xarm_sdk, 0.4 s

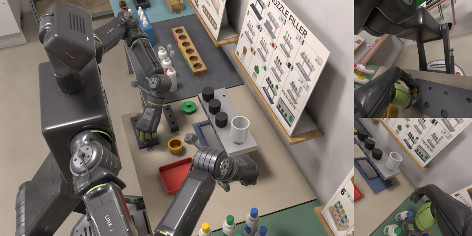R 391 -296 257, -1 0 -100, 94 35 -1, 45, tips 15 17 124, 24 77 125, 7 77 125, -10 40 65, -21 39 59. L 211 124 34, -1 0 -100, 70 71 0, 11, tips 15 -32 124, 24 -58 126, 6 -59 126, -10 -40 66, -22 -39 59. Base. Camera 126 -814 1151, 15 66 -74, 96 -27 -5
right.set_servo_cartesian([391.2, -296.0, 256.8, -179.6, -0.1, 110.3])
right.set_gripper_position(397)
right.move_thumb(15.2, 16.9, 124.0)
right.move_index(23.9, 76.7, 125.4)
right.move_middle(6.5, 76.8, 125.4)
right.move_ring(-9.5, 39.7, 65.5)
right.move_little(-21.2, 38.7, 59.4)
left.set_servo_cartesian([211.3, 124.4, 34.0, -179.9, -0.3, 135.6])
left.set_gripper_position(99)
left.move_thumb(15.1, -32.4, 124.4)
left.move_index(23.7, -57.9, 126.0)
left.move_middle(5.9, -59.3, 125.7)
left.move_ring(-9.5, -39.7, 65.6)
left.move_little(-21.7, -39.3, 59.5)
base.move(0.0, 0.0, 0.0)

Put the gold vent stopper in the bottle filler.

right.set_servo_cartesian([391.2, -296.1, 256.7, -179.6, -0.1, 110.3])
right.set_gripper_position(400)
right.move_thumb(15.3, 16.8, 124.0)
right.move_index(24.1, 76.7, 125.4)
right.move_middle(6.6, 77.4, 125.5)
right.move_ring(-9.5, 39.8, 65.6)
right.move_little(-20.8, 38.9, 58.9)
left.set_servo_cartesian([211.1, 124.6, 33.8, -179.9, -0.3, 135.6])
left.set_gripper_position(0)
left.move_thumb(16.0, -45.8, 119.8)
left.move_index(23.1, -49.7, 123.3)
left.move_middle(5.9, -52.6, 122.9)
left.move_ring(-9.5, -40.7, 63.6)
left.move_little(-20.7, -39.3, 57.5)
